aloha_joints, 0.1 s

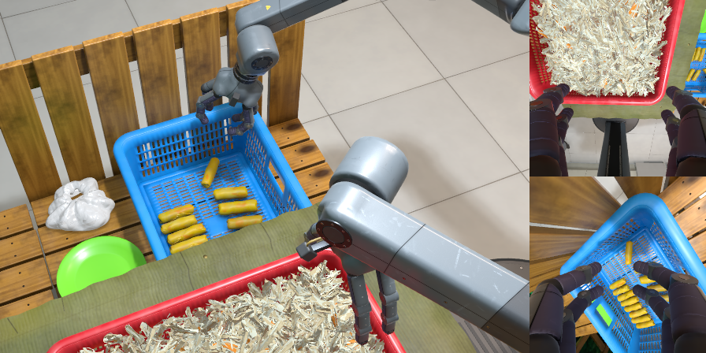R joints 30 84 -54 73 -100 48 28, 566 -700 250, 26 -23 -94, -77 54 -35, 50, tips 22 -35 176, 22 35 176, -22 35 176, -22 -35 176. L joints 102 24 -89 77 -80 98 -37, 617 -10 596, 0 0 -100, 0 -100 0, 151, tips 22 88 176, 22 -88 176, -22 -88 176, -22 88 176. Torso joints 555. Camera 977 455 1590, -26 -56 -79, -92 40 2
[1.785, 0.418, -1.557, 1.337, -1.402, 1.714, -0.638, 1.00, 0.022, 0.088, 0.176, 0.022, -0.088, 0.176, -0.022, -0.088, 0.176, -0.022, 0.088, 0.176, 0.526, 1.470, -0.937, 1.268, -1.744, 0.845, 0.495, 0.33, 0.022, -0.035, 0.176, 0.022, 0.035, 0.176, -0.022, 0.035, 0.176, -0.022, -0.035, 0.176, 0.555]

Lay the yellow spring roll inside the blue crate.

done
